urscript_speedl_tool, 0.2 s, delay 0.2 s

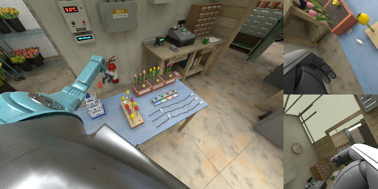R 361 -78 179, -33 22 92, 88 -28 38, 96, tips 15 -12 123, 21 106 124, 4 106 125. L -292 520 597, -47 88 -8, -56 -36 -74, 35, tips 15 -22 124, 21 -72 126, 4 -72 125. Base. Head 34 49. Camera 777, 0 75 66, 100 0 0

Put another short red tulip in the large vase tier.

speedl(in_tool([0.000, 0.000, 0.000, 0.00, 0.00, 0.00]), a=5) # right
rq_move(0) # right
set_thumb([0.000, 0.000, 0.000]) # right
set_index([0.000, 0.000, 0.000]) # right
set_middle([0.000, 0.000, 0.000]) # right
speedl(in_tool([0.216, -0.051, -0.062, 0.45, -0.05, 0.27]), a=5) # left
rq_move(161) # left
set_thumb([0.000, 0.000, 0.000]) # left
set_index([0.000, 0.000, 0.000]) # left
set_middle([0.000, 0.000, 0.000]) # left
set_base([0.000, 0.000, 0.00])
set_head([0.00, 0.00])
